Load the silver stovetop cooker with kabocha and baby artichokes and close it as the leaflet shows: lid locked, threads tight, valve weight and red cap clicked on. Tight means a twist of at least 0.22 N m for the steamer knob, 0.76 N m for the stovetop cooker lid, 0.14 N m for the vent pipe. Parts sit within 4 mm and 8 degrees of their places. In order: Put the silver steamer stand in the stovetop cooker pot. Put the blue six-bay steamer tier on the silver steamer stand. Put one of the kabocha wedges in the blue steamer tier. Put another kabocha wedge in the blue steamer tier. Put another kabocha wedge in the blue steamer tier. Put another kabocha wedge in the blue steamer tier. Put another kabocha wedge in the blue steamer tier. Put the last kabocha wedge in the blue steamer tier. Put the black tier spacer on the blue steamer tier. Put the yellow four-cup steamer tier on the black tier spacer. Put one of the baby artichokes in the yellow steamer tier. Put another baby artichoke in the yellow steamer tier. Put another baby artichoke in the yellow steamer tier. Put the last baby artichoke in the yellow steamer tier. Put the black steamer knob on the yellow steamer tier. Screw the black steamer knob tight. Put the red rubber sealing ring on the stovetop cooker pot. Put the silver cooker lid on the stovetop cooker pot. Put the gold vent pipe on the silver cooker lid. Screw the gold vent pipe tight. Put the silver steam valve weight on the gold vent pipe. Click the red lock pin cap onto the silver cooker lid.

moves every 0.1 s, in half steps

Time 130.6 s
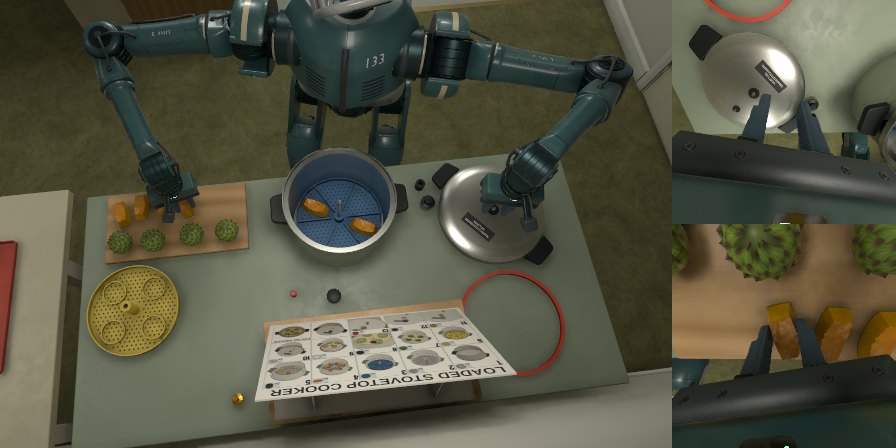C570 R404787364500600500406500465029e376712430 L590737342498600500401498512031e639697397

R502450498500498500500
R513418496500492502500
R531400494500482500500
R558396488500456500500
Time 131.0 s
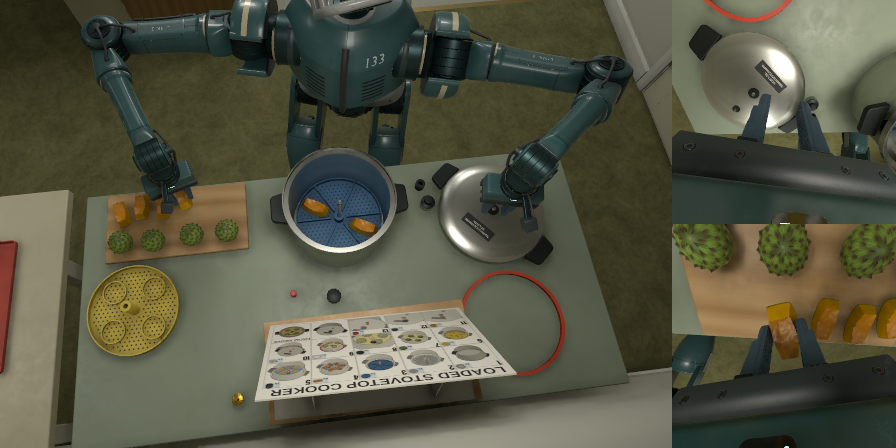C570 R408769363500600499410500456029e376710432 L590737342498600500401498512031e639697397

R583404481502432500500e510464443
R598418477502412502500
R602432475502404502500
R606442476502400500500
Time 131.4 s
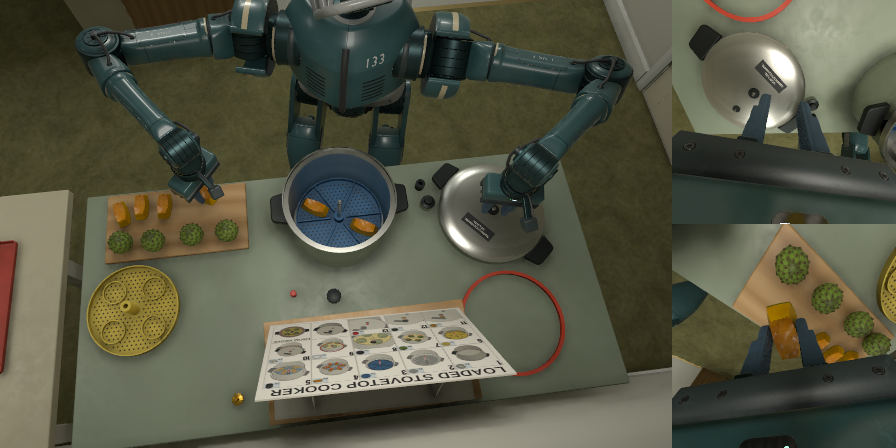C570 R429752358499600499456499410029e380702417 L590737342498600500401498512031e639697397

R610446475502398498500
R612452475500398498500e550460410
R613456473500398500500e558462411
R615458473500400500500e568466412
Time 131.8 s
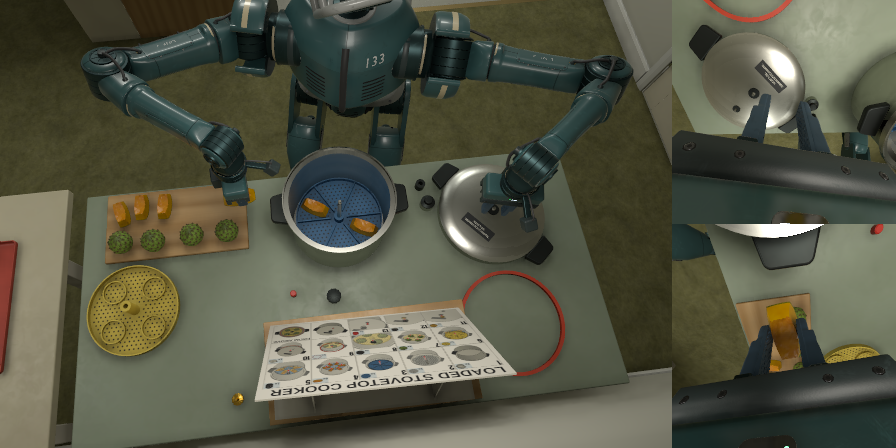C570 R453742352499600499529499404029e390694397 L590737342498600500401498512031e639697397

R617464473502400500500e579476412
R617468471500398500500e584480418
R619472472500398500500e591482425
R619478472500400500500
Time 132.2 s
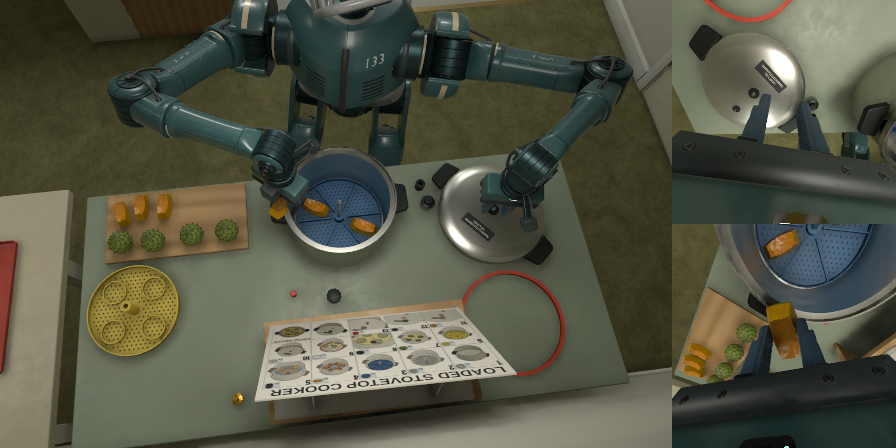C570 R478735347499600499586500450029e408689379 L590737342498600500401498512031e639697397

R619486474500402500500
R617500473500416498500
R608516474500434498500
R584540479500456500500
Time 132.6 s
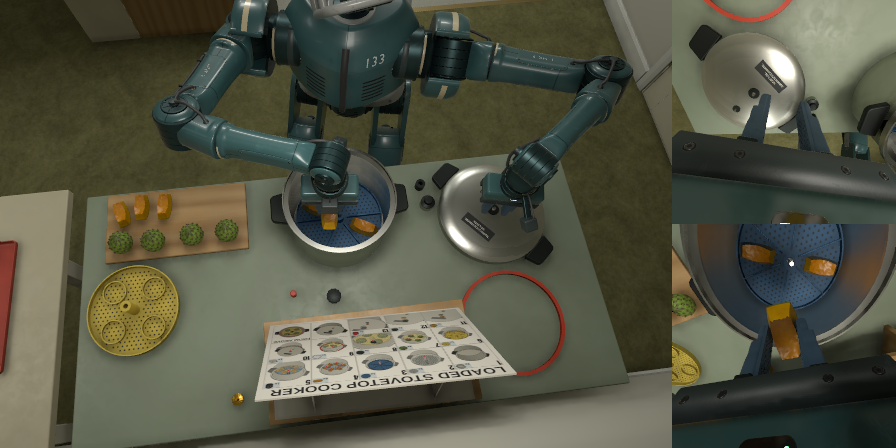C570 R502736341500600500600500504029e430690368 L590737342498600500401498512031e639697397

R556564487498476500500
R527582494
R506588497e501536492
R498590498500500500500
